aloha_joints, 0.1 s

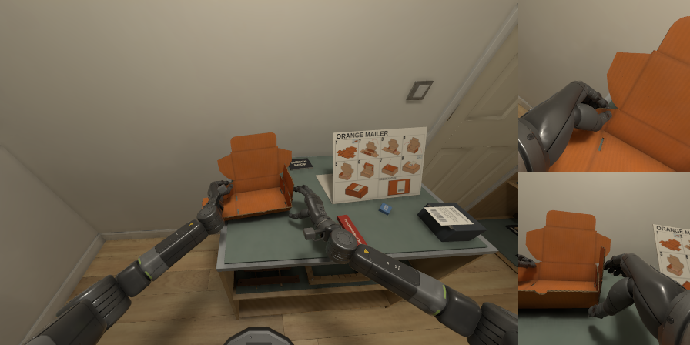R joints 27 47 -55 111 -37 -34 118, 522 -134 887, 60 52 -61, 77 -18 61, 84, tips 15 -3 124, 21 96 125, 4 96 125, -13 97 122, -27 97 106. L joints 35 26 -51 89 -26 -49 139, 632 124 867, 73 -52 -45, -63 -76 -14, 0, tips 19 -43 123, 22 -55 126, 3 -51 125, -12 -48 122, -27 -48 108. Torso joints 297. Base. Head 0 38. Camera 94 -1 1397, 77 0 -64, 0 -100 0
[0.606, 0.453, -0.890, 1.552, -0.457, -0.857, 2.428, 0.00, 0.019, -0.043, 0.123, 0.022, -0.055, 0.126, 0.003, -0.051, 0.125, -0.012, -0.048, 0.122, -0.027, -0.048, 0.108, 0.473, 0.828, -0.962, 1.932, -0.642, -0.585, 2.056, 0.88, 0.015, -0.003, 0.124, 0.021, 0.096, 0.125, 0.004, 0.096, 0.125, -0.013, 0.097, 0.122, -0.027, 0.097, 0.106, 0.297, 0.000, 0.000, 0.000, -0.002, 0.664]

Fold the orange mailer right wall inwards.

[0.596, 0.440, -0.891, 1.529, -0.478, -0.853, 2.443, 0.00, 0.020, -0.074, 0.105, 0.019, -0.032, 0.115, 0.004, -0.042, 0.120, -0.011, -0.043, 0.119, -0.027, -0.048, 0.108, 0.478, 0.792, -0.970, 1.930, -0.649, -0.607, 2.033, 0.88, 0.015, -0.003, 0.125, 0.022, 0.096, 0.125, 0.004, 0.097, 0.125, -0.012, 0.097, 0.122, -0.027, 0.097, 0.106, 0.296, 0.000, 0.000, 0.000, -0.003, 0.663]
